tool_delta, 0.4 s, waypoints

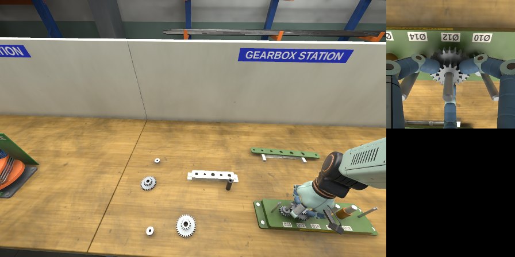R 384 581 212, 1 100 -1, -85 1 53, 31, tips 0 -25 133, 20 10 131, -20 11 131. Base. Camera 646, 0 66 75, 100 0 0

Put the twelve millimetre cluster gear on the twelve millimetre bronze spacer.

R500500512500500500486t500509495i492493495m508492494 B500500500
